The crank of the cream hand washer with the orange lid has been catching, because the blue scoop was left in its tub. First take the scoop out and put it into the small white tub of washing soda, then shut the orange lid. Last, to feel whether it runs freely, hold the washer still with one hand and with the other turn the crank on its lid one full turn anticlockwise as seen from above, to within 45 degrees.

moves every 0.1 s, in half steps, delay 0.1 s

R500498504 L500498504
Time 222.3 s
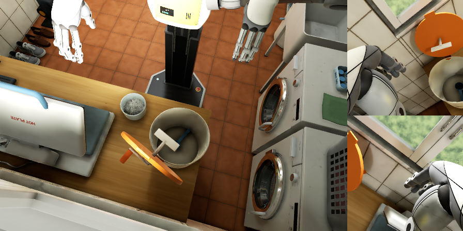C567 R444618356500600500474500403103t509490633i525612635m507613635r489613631e389606434 L556622363500600500526500597104t509510633i525388635m506387635r489387631e639609405

L492514495500496502500t501496501i500504501m500504500r500504500
L482540482502488504500t501493501i500507501m500507500r500507500
L471564471506480505500t502490500i500510500m500510500r500510500
L462578462505476507500t502490500i500510500m500511500r500511500
L458586457505476509500t502490500i500510500m500511500r500511500
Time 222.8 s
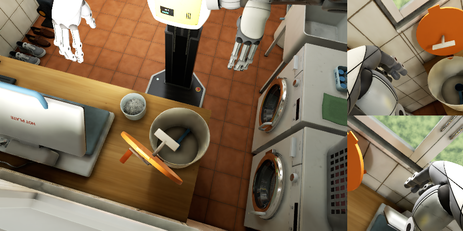C567 R444618357500600500474500403103t509490633i525612635m507613635r489613631e389605434 L553629360497600502518499598092t510503634i525395636m506394635r489394631e638610402

L460588458505474509500t502490500i500510500m500511500r500511500
L462588460505474509500t502490500i500510500m500511500r500511500e468516456
L462586460505474509500t502490500i500510500m500511500r500511500e465516456
L462586460505474509500t502490500i500510500m500511500r500511500e463520454
L462586460505474509500t502490500i500510500m500511500r500511500
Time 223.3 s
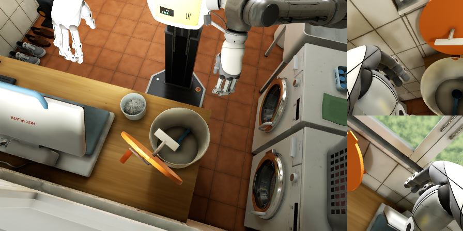C567 R444618356500600500474500403103t509490633i525612635m507613635r489613631e389606434 L542655346488599506493493599056t513486634i525413636m506413635r489413631e631614392

L460586458505474509500t501491500i500511500m500511500r500511500
L460588458505474509500t501491500i500511500m500511500r500511500
L460588459503474508500t501491500i500506499m500505500r500505500
L462586460503474508500t501492500i500506499m500505500r500505500
L464586460505474509500t500493498i500507498m500503499r500502500
